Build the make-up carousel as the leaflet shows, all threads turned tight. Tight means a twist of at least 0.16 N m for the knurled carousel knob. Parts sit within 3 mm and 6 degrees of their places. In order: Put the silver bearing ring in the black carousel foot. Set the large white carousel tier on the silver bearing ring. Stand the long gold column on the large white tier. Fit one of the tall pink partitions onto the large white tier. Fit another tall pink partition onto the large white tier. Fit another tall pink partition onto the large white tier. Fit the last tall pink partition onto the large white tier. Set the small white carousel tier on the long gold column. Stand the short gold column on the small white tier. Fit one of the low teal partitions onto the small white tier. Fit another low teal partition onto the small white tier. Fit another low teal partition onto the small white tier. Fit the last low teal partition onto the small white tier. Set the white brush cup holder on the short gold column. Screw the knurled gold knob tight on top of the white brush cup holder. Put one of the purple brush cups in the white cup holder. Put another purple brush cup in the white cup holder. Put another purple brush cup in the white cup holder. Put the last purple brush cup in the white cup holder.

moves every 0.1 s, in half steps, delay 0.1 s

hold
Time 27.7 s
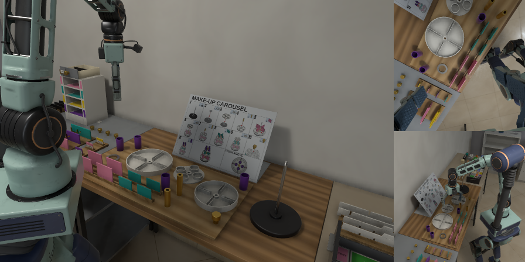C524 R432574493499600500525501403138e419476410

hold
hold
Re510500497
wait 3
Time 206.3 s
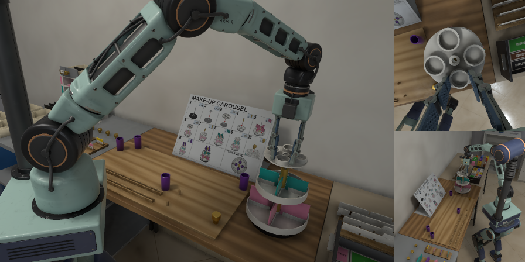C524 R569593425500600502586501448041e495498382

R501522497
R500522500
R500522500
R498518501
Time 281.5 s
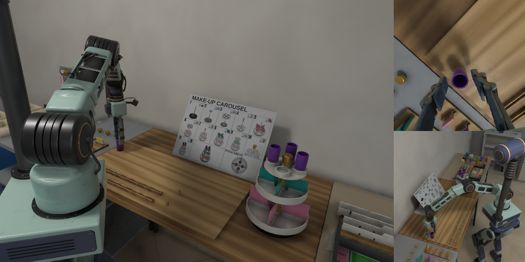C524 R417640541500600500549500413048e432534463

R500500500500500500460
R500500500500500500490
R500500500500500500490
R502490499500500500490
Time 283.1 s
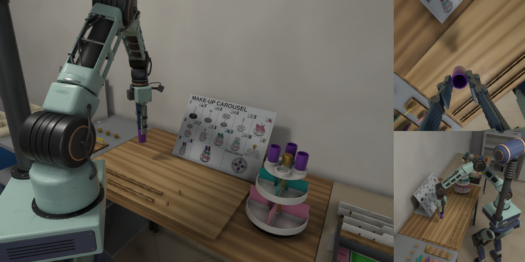C524 R453613511500600501549501413032e453496434

R578466432
R582468430
R582472430
R581474428
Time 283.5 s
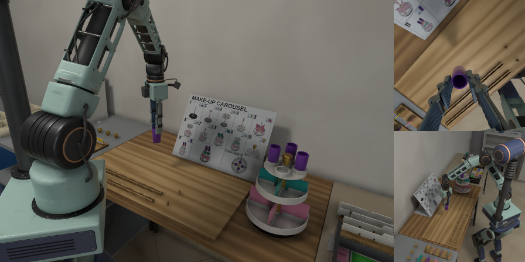C524 R470606496500600501548500412032e457488421

R581474428
R581472428500502500500
R581474428
R579474429
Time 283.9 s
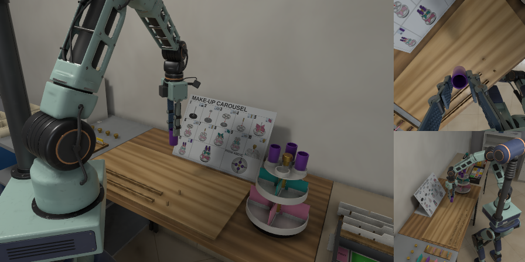C524 R488600481500600501547501412032e459483410

R580474431
R582474430
R579474429
R581474428499502498500
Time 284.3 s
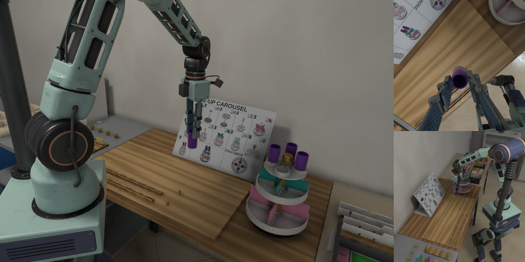C524 R506594465500600501548501412032e461481402

R583474427
R583474429
R583474429
R583478432
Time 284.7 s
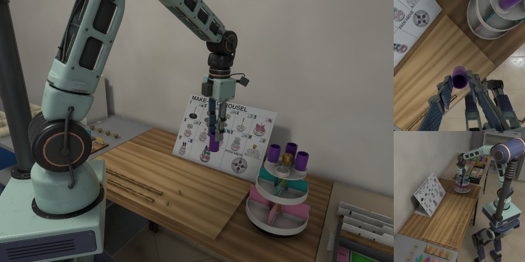C524 R524588450500600501547501412032e465481396

R586482434
R592486438
R595490443500502500500
R595494448
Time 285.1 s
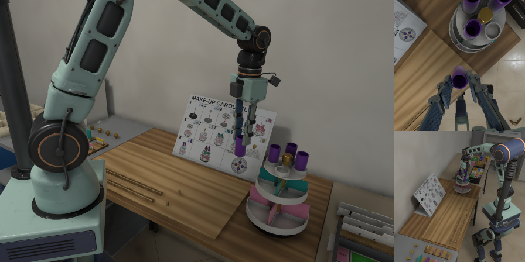C524 R544584436500600501547501412032e474485394

R597496452
R591498459
R572502470
R547502482
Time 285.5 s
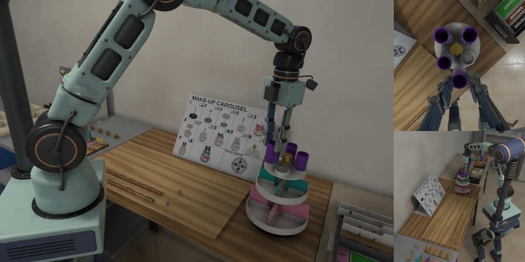C524 R564584426500600501546501411032e486492394

R521500492
hold
R500500500499500498500
hold
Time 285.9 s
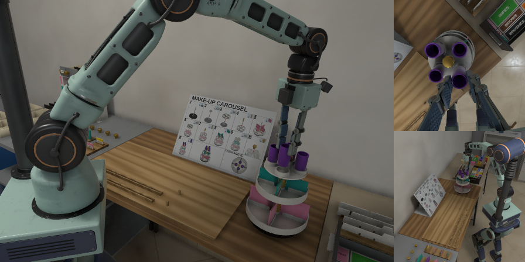C524 R568584425501600501546501411032e488494394

R500504500
R500516500
R501524497
R501524497
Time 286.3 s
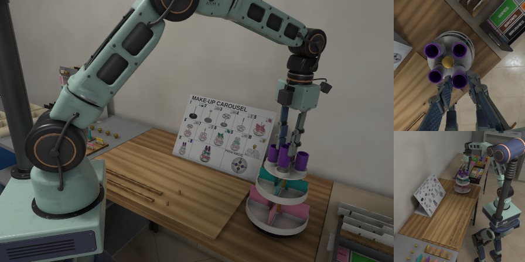C524 R568586425501600501546501411032e489494394

R502518499
R500518500
R498518501
hold
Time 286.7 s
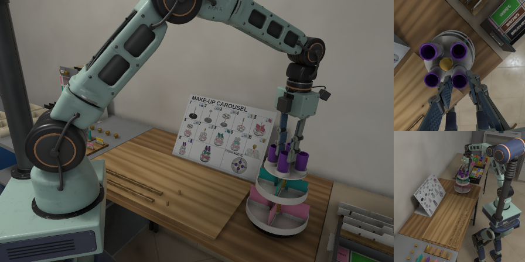C524 R569591424501600501546501411032e490495394

R500504500
R500500500
hold
hold
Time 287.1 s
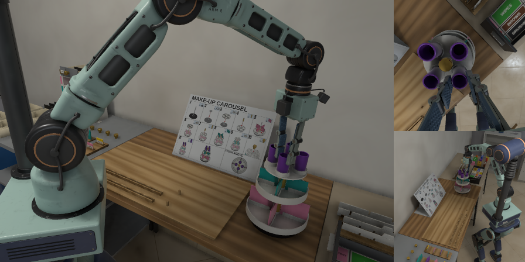C524 R569591424501600501546501411032e490495394

R500500500500500500517
hold
hold
hold
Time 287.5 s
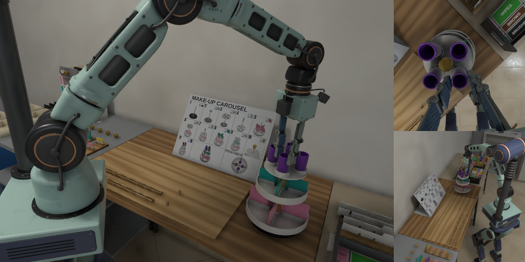C524 R569591424501600501546501411047e490495394

R500498500
R500480500
R500458500
R495440498
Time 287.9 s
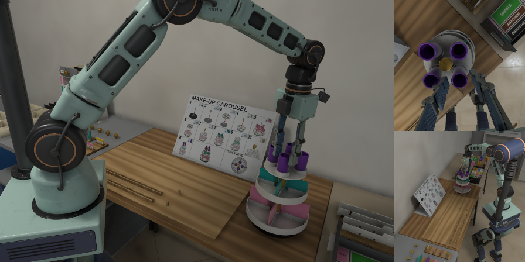C524 R569588424501600501546501411049e489494394

R489432496
R472436491
R457446485
R455462484
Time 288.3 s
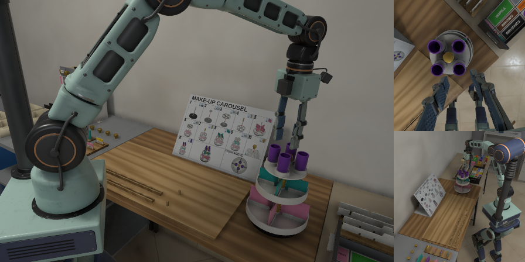C524 R564575423501600501546501411049e481488391

R465476488
R481490493
hold
hold
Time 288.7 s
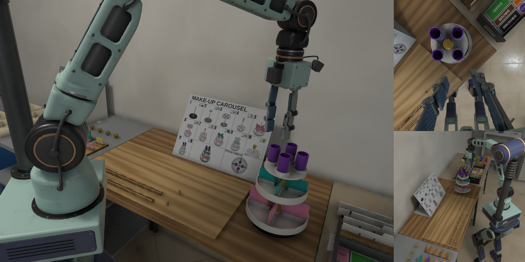C524 R558570421501600501546500411049e476485390

hold
hold
hold
hold
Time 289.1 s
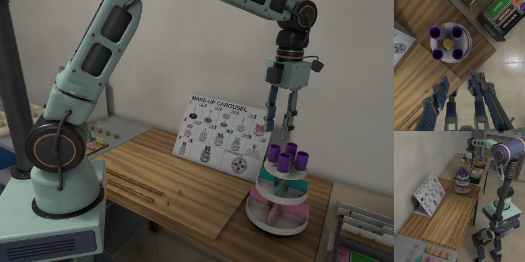C524 R558570421501600501546501411049e476485390

hold
hold
hold
hold
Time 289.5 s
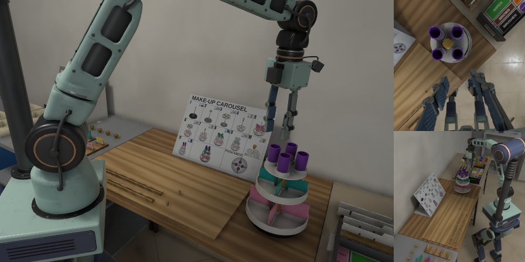C524 R558570421501600501546501411049e476485390

hold
hold
hold
hold
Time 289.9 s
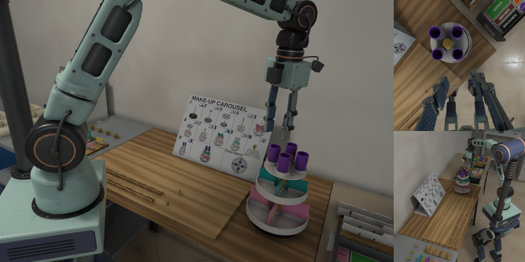C524 R558570421501600501546501411049e476485390

done
